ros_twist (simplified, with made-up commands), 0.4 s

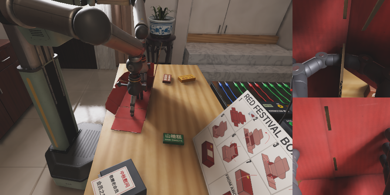R 467 -102 17, 0 2 -100, 1 100 2, 126, tips 0 -76 144, 23 71 147, 0 71 147, -23 71 147. L 483 108 27, 14 -6 -99, 2 100 -6, 0, tips 0 11 128, 23 -81 144, 0 -5 130, -23 -81 144. Base. Camera 619 -817 586, -10 81 -58, 99 15 3

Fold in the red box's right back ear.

right_twist: {linear: {x: 0.000, y: 0.000, z: 0.000}, angular: {x: 0.00, y: 0.00, z: 0.00}}
right_gripper: {position: 0.114}
right_thumb: {thumb_x: 0.000, thumb_y: 0.000, thumb_z: 0.000}
right_index: {index_x: 0.000, index_y: 0.000, index_z: 0.000}
right_middle: {middle_x: 0.000, middle_y: 0.000, middle_z: 0.000}
right_ring: {ring_x: 0.000, ring_y: 0.000, ring_z: 0.000}
left_twist: {linear: {x: -0.010, y: 0.001, z: -0.017}, angular: {x: 0.00, y: -0.03, z: 0.00}}
left_gripper: {position: 0.000}
left_thumb: {thumb_x: 0.000, thumb_y: 0.000, thumb_z: 0.000}
left_index: {index_x: 0.000, index_y: 0.000, index_z: 0.000}
left_middle: {middle_x: 0.000, middle_y: 0.000, middle_z: 0.000}
left_ring: {ring_x: 0.000, ring_y: 0.000, ring_z: 0.000}
cmd_vel: {linear: {x: 0.000, y: 0.000}, angular: {z: 0.000}}
